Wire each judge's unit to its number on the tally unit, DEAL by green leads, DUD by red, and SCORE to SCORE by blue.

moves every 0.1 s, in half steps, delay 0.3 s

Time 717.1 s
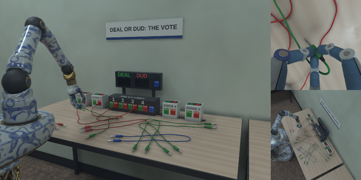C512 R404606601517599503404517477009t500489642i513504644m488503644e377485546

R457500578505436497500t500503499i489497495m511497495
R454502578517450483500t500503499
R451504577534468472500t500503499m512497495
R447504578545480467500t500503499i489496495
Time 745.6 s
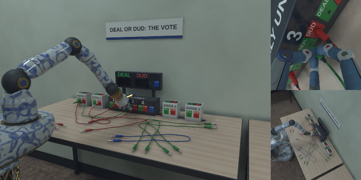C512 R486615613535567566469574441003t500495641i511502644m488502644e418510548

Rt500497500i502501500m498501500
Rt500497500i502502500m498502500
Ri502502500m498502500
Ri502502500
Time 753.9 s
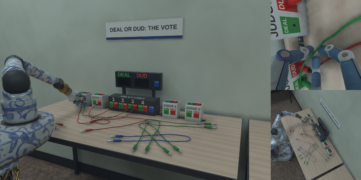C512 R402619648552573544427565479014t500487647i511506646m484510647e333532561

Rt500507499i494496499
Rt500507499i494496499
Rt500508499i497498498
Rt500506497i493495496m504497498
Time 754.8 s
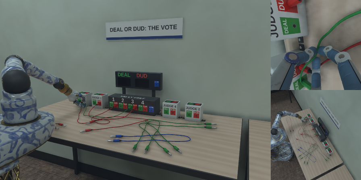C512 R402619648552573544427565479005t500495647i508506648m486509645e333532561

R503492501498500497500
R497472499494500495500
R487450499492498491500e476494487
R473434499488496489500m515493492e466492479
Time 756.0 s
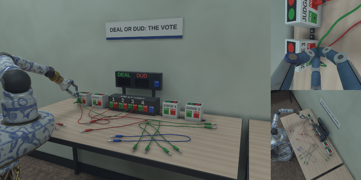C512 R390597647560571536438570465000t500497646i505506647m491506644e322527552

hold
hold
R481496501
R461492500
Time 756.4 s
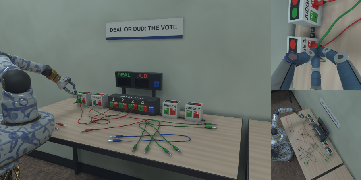C512 R388595646561571536439571464000t500497646i505506647m491506644e321527551

R453494496e477512484
R458502488
R469510476
R481518465
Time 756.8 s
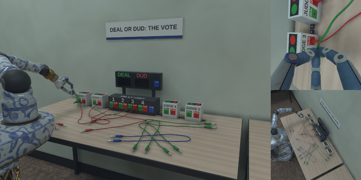C512 R382594646561571536439571464000t500497646i505506647m491506644e318528549

R493526461
R501526463
R503516476
hold
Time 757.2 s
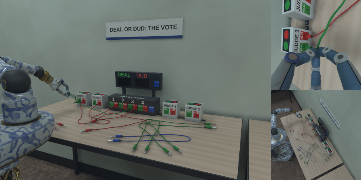C512 R377597640561571536439571465000t500497646i505506647m491505644e313528545

R502500499
hold
hold
hold
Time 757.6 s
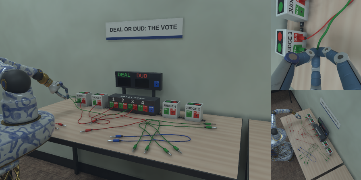C512 R377600636561571536439571464000t500497646i505506647m491505644e311528542

R491516477498498501500
R481534452498496504500
R478546440498494504500e472492463
R481554438498494504500e473498465
R484556441497494502500
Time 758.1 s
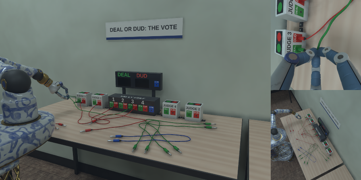C512 R376602633560571536439570463000t500497646i505506647m491505644e309526540

R489554449497494502500
R494550463498494504500
R497540475498494504500t500514491i480485485
R501522487t500507495i487490490m507496495
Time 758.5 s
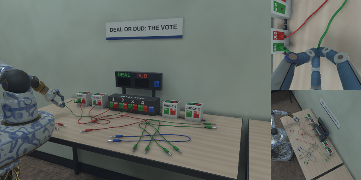C512 R372614620557573538439568459000t500497646i505506647m491505644e304526534

Rt500492499i503498497m497502500
Rt500482500i513505499m490506502
Rt500481501i516506500m489507503
Rt500483501i515507501m491505503
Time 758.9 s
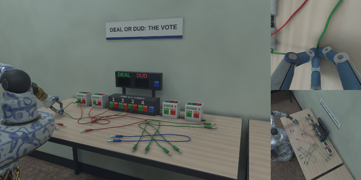C512 R372621615554574539439567457000t500496646i505506647m491505644e305526534

Rt500490500i507503501
Rt500494500i502501501
R499494498
R490472492t500501500i499500500
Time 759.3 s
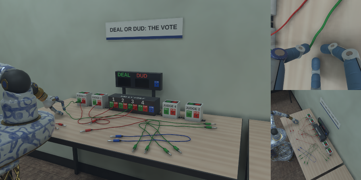C512 R372621615554575539439567457028t500477647i518510646m481511646e305526534

R480450489i497499500m502499500
R487448502502496496500t500505500i498499500
R501460523506490491500t500505500
R514474551513480484500t500505500
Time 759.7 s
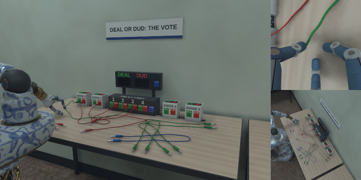C512 R370617614554575539439567457034t500471647i520512647m480511647e304522531

R519484570520470476500t500502499i497498499m502499499
R521490580528462473500t500506497i491495496m508495496
R522492585532460473500t500502499i498499499m502499499
R522496585533460477500t500506498i493496497m507496497e517556542
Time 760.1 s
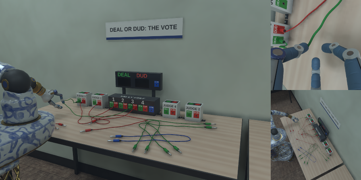C512 R371609622555567550450574455028t500477647i519511647m482510646e303524532

R521500580531464481500t500509497i489494494m511494495e531550552
R524512566523474487500t500512495i486492492m514492492
R520520550513486494500t500496503i508505504m492505504
R512514528
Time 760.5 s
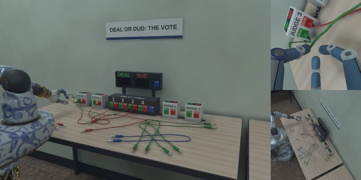C512 R376607641548544576477590463016t500481644i512507644m488507644e307535540

R506506508502496499500t500489505i513508506m489507505
R502502499502498499500t500493502i506503502
R500500500t500496501i502501500
hold
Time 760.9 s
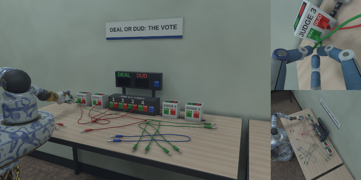C512 R379609650542535584484594469020t500481646i515509646m485509646e311541545

hold
Rt500501500
R497504492502500499500
R490510478505500497500
R489520476508500494500t500501499
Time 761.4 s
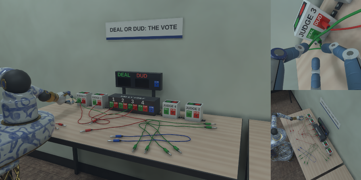C512 R379610650542534584484594469028t500476647i518510647m482510646e311542545

R496532488511500495500t500502499
R506534508509500496500
R515524529
R519512538502500499500t500502499i497499499m502499499
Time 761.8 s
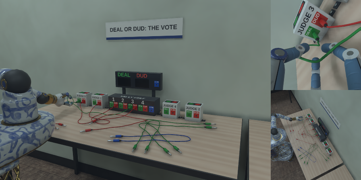C512 R377613646543530586487596473027t500478647i518510647m482510646e307552540

R522504538t500507497i491495496m508495496
R516500530t500502499i497498499m503499499
R507500514t500506497i492495496m508496496
Rt500497502i504503502m496503502
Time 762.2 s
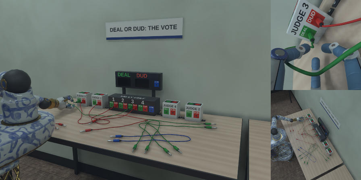C512 R381617652543526586488597477024t500480646i517510646m483510646e311560544

hold
hold
R505500507i502501501m498501501
R508500512t500506498i492495497m508495497
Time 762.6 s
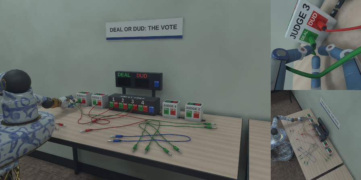C512 R382617655543526586488597477016t500483645i513507644m487508644e313560545

R506500508t500502500i499499501m500500501
R503498505t500504500i498498501m502499501
R503498505t500502501i499499502m501499502
R506498508t500504501i497498501m503498501
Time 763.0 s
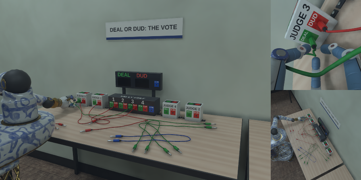C512 R383617657543526586488597477016t500483646i513508645m486508645e314561546

R508496512t500504500i495497500m504497500
R510496515t500504500m505497500
R510498515t500515492i480489487m520488487
R509500513t500520488i475485480m526485481e515494514
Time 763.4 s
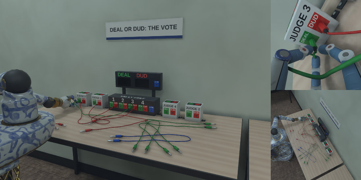C512 R384617658543526586488597477013t500486647i512507647m487508647e315561547

R506500513t500515492i480488487m520488487e512496511
Rt500509496i486491492m514492492
Rt500504499i492495496m508495496
Rt500503499i493495497m506496497
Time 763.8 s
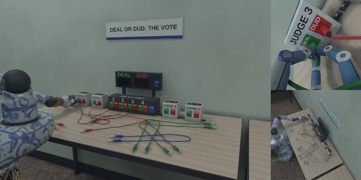C512 R385617661543526586488597477003t500491645i508505646m491506646e317560549

R503500505
R498500501t500502498i496497497m504497497
R494500495t500499500i500499499m501499499
R492500491t500491501i508504500m494504500
R492500488t500496501i504502500m497502500
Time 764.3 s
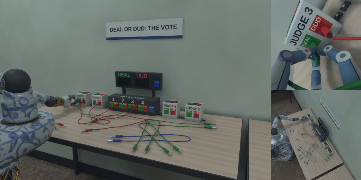C512 R385617661543526586488597477005t500490646i509505647m490506647e317560549

R493500486t500492500i508505500m492505500
R492498481t500498500i502502500m496502500
R483492465t500493500i506504500m491505500
R474486448t500497500i502501500m495503500
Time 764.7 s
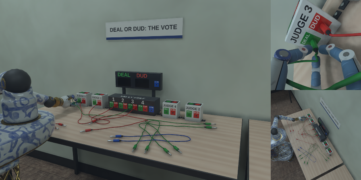C512 R384617658543526586488597477017t500484647i514508646m486508647e315560547

R465482432t500493500i507504500m493504500
R461480422t500493500i506504500
R459484416m497501500e450468438
R459486419t500497500m499500500e455476434
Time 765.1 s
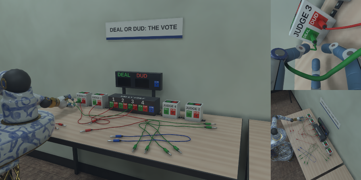C512 R378614648543526587488597477030t500478647i519511646m478513647e307556540

R462486424
R467484431i501500500
R480490458
hold
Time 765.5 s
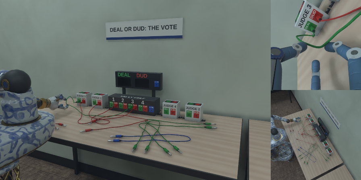C512 R370611630543526587489597477040t500472647i524514646m475514647e297550526

R500500500500500500500
hold
hold
R502484499t500503500i498499500m503499500
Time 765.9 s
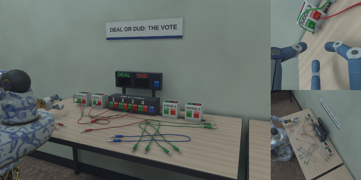C512 R367610625543526587489597477040t500472647i524514646m475514647e294549520

R502472499t500505500i496498500m504498500
R500478500t500505500m504498500
Rt500505500i496498500m504497500
Rt500502499i498499499m502499499
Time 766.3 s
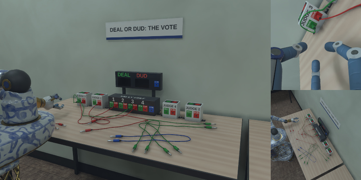C512 R367607625543526587489597477036t500474647i523513646m477513647e294546520

Rt500505498i493496497m507496497
Rt500501500i500499500m501500500
Rt500504499i496497498m505497498 B500496500
Rt500506498i493496497m508495497 B500490500
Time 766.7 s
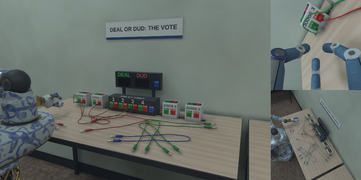C512 R367606625543526587489597477028t500479646i519511646m481511646e294545520

Rt500499500i500500501m500500501 B500483500
Rt500496502i503502503m496502503 B500476500
Ri505503503m494504503 B500469500
Rm497502501 B500462500
